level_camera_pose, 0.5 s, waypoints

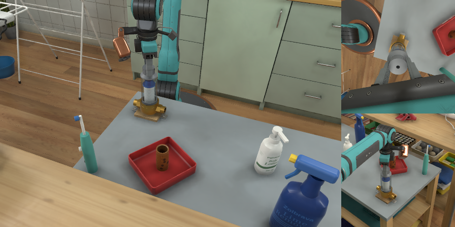R -67 511 880, 0 100 0, 20 0 -98, 42. Camera 713, 2 63 78, 100 -2 0
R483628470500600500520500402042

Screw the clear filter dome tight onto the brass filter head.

R483628470500600500436500423054
